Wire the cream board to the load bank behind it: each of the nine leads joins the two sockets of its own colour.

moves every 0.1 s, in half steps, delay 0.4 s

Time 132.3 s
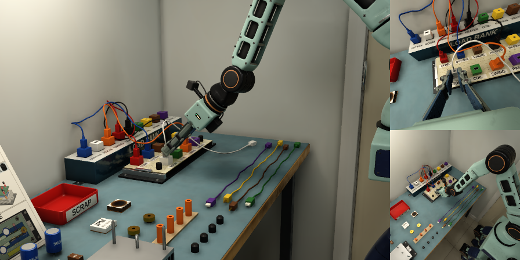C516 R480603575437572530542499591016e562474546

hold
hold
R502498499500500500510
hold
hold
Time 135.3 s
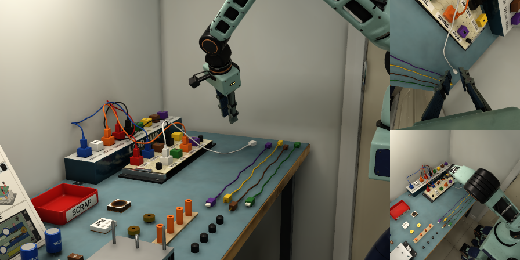C516 R527592612526580554435473571026e545485512

R514538515499492483500
R508524507
R502510503
R501502502500500500500
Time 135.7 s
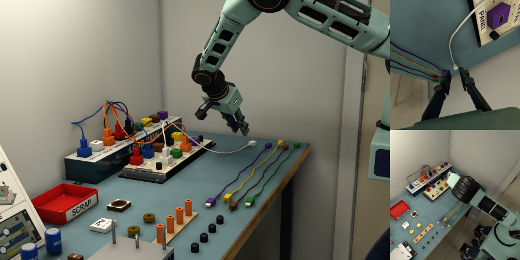C516 R533604619541571556423495563026e536501518

R500500500
hold
hold
R505500506
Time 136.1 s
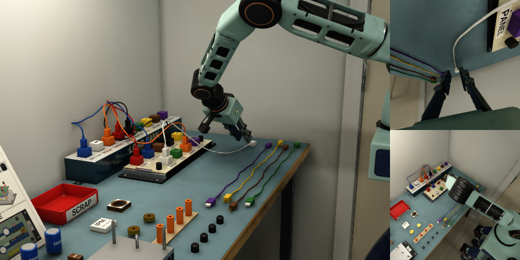C516 R535608620544569557421499561026e534505519

R512502516498502501500
R519506528
R521512534498502501500
R522520536498502501500
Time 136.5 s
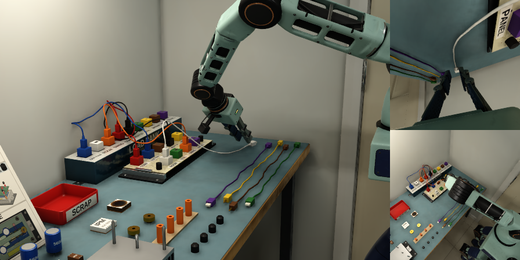C516 R535608621544569557421499561026e534505519

R520526533498502501500
R514526522
R509522511
R504512505
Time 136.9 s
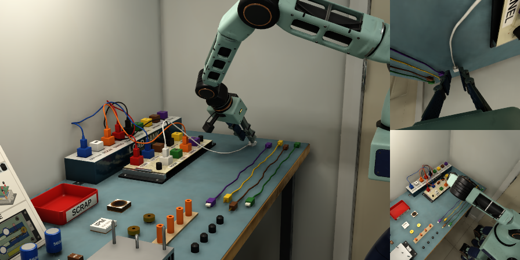C516 R539611628544570556422499563026e534506526

hold
R501506502500500500474
hold
hold
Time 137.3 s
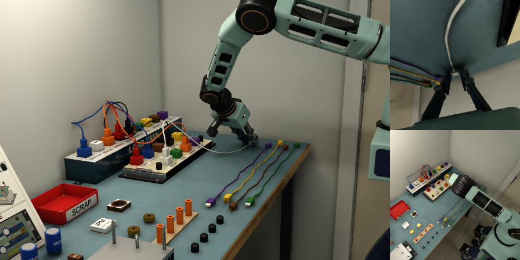C516 R541615631545570555423499563026e534509529

hold
hold
hold
hold
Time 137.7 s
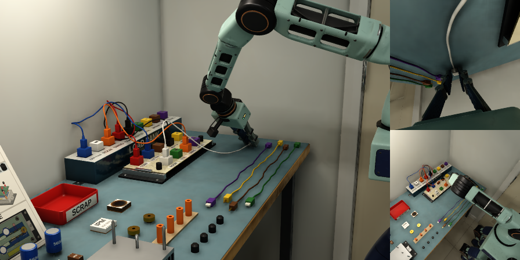C516 R542615630545570555423500564016e534509529

hold
R494484499501502504500
R488458497500504510500e512464486
R480428487502506519500e524434479
R470408480503510530500e539410478
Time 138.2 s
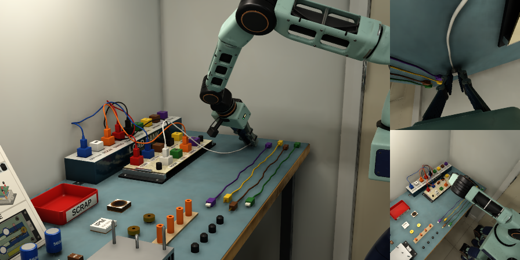C516 R542615631545570555423500564016e534509529

R458400474502516536500
R444400470500518540500
R430408465500518540500
R421414460500518543500
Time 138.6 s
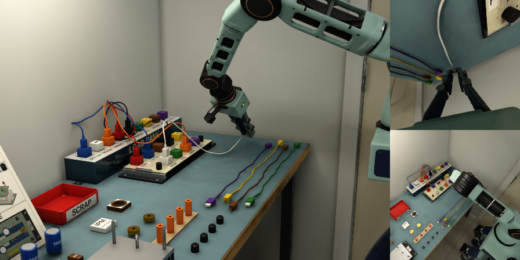C516 R537601628537575554427488567016e539495525

R410426455498520544500
R408438452496520541500
R397448451494520542500e519480478
R398458450494520542500
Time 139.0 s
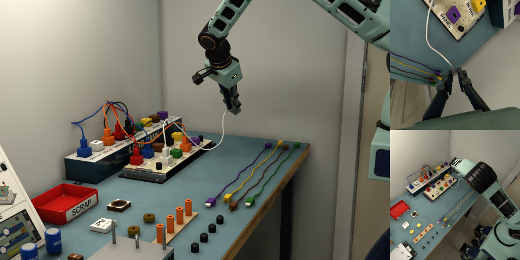C516 R520578619516585551447464577016e551478520

R395464449493520543500
R393470449490520543500
R390478448489520541500
R390486448489520541500
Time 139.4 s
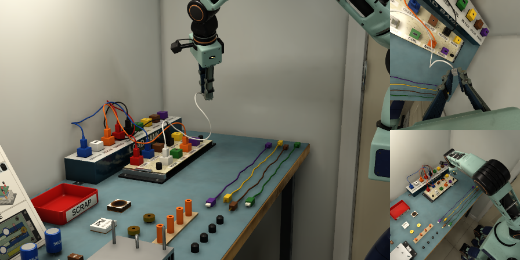C516 R498567608496588547473454585016e555473515

R391490447486520541500
R390496446484518542500
R389504447483518541500e480522493
R390516448482518542500e472530494
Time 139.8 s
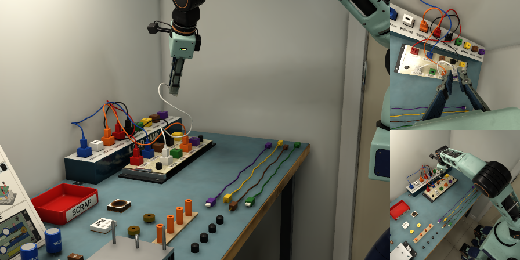C516 R477563598478588542498456590016e555473513

R393532449480518540500e472534499
R402548454480518540500
R418568462481516537500
R441582472482512532500
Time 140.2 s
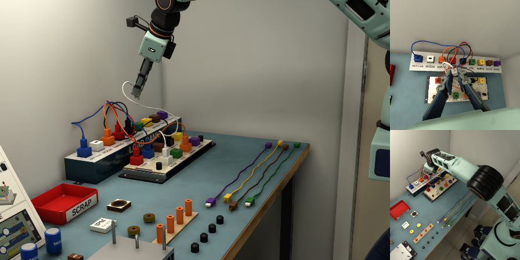C516 R449565585455582535526474593016e550479512

R466578486487508523500
R486566495493504513500
R496544498495502506500
R500524500
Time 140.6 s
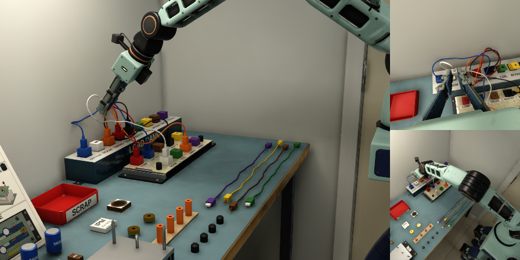C516 R434577578440574531540494592016e544487515

R503510500
hold
hold
hold
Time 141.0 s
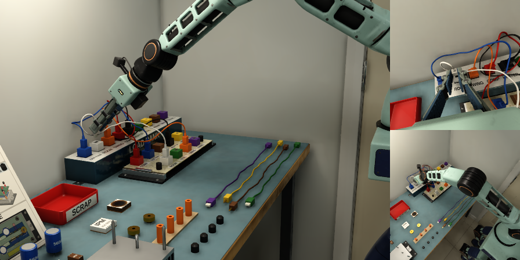C516 R432588577436571530542500591016e542490522

hold
R506502498
R512504496497500502500
R518506497494500505500
R519504498489498506500
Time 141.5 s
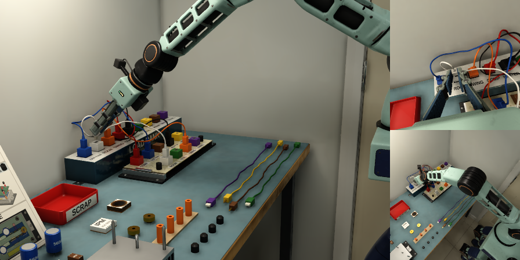C516 R432588577436571530542500591016e542490522

R513508500485498507500
R505504504485500507500
R495502504490498503500
R488500504
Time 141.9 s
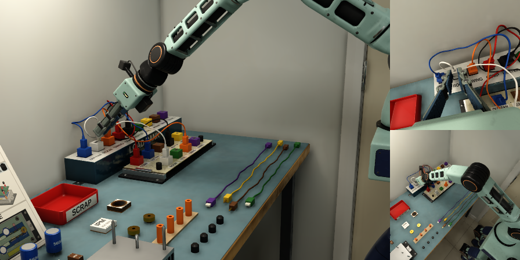C516 R435589576434571526542505591016e546486531

R485502507500500500500
R485502504504502499500
R488502501510500497500
R492502496515500493500
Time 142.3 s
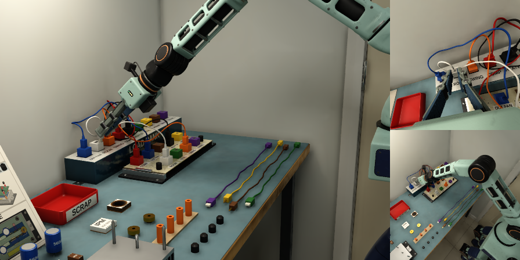C516 R435590577432571520541513590016e548486540

R495502496515500493500
R496498495514502495500
hold
hold
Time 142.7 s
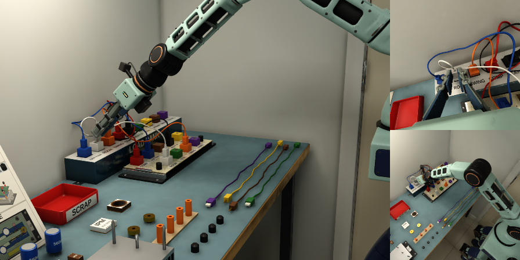C516 R432590577434571526541505591016e544489532

hold
hold
hold
hold
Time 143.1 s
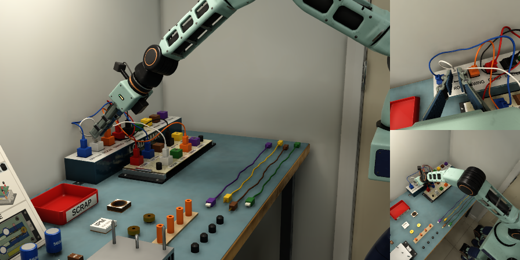C516 R432590577436571530542500591016e542491524

hold
hold
R500500500
R500502500
R500506500
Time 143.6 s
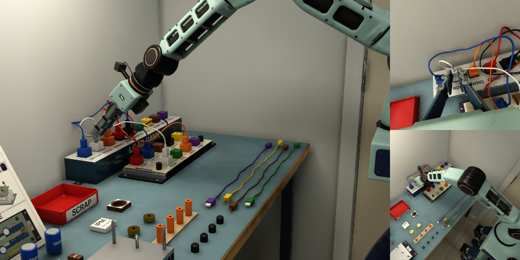C516 R432590577436571530542500591016e542490524

R500510500
R500514500500498497500
R502516499
R502520499498500497500
R502522499
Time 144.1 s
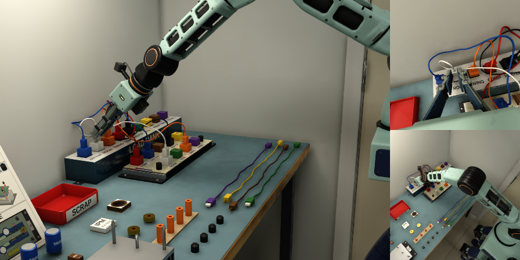C516 R432590577436571530542500591016e542491524

R503526498498500494500
R503530498
R505534496
R505532496
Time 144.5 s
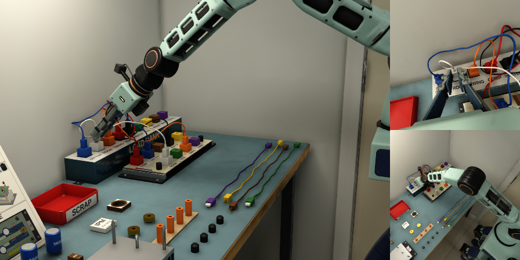C516 R432591577436571530542500591016e541491525

R506536498497500492500
R508540497495500491500
R496504501500500500500
hold
